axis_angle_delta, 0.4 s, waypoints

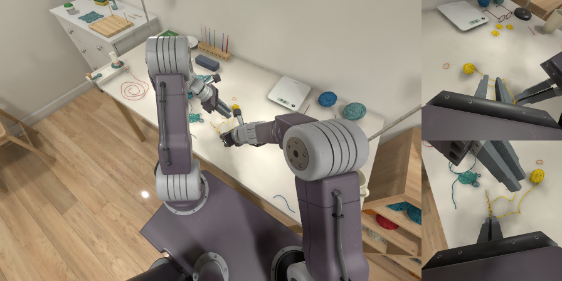R 363 239 769, 19 54 -82, 94 -33 0, 4. L 454 280 814, 38 -55 -74, -82 -57 0, 20. Camera -4 43 1417, 41 30 -86, 59 -81 0

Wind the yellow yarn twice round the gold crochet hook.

right position: 0.0 0.0 0.0; rotation: -0.03 0.13 -0.99 0.2; gripper: 2.4
left position: 0.0 0.0 0.0; gripper: 3.3
